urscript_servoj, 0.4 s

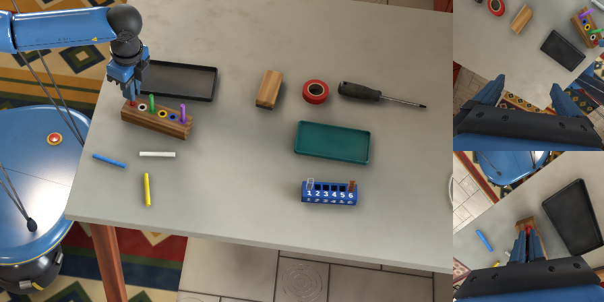R joints -25 9 83 0 -91 38, 451 -42 80, 0 0 -100, 23 97 0, 9. L joints 0 30 85 0 -114 123, 601 215 270, 2 0 -100, -84 -54 -1, 94. Torso joints 819. Camera 913 -1014 1424, -13 54 -83, 96 29 4
servoj([-0.4366, 0.1507, 1.4400, 0.0010, -1.5895, 0.6696]) # right
rq_move(231) # right
servoj([0.0008, 0.5227, 1.4918, 0.0052, -1.9939, 2.1414]) # left
rq_move(0) # left
set_torso([0.819])

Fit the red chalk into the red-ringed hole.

servoj([-0.4361, 0.1538, 1.4058, 0.0009, -1.5586, 0.6691]) # right
rq_move(236) # right
